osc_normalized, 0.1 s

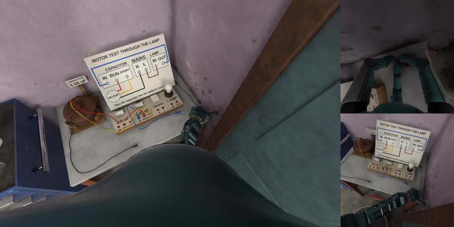R 574 -134 19, 65 -23 -73, -68 24 -69, 13, tips 0 -14 152, 13 8 153, -13 8 153. Camera 95 6 818, 49 4 -87, 8 -100 0

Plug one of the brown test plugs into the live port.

[0.000, 0.000, 0.000, 0.000, 0.000, 0.000, 1.00, 0.000, 0.028, -0.014, -0.041, -0.021, -0.018, 0.034, -0.021, -0.018]
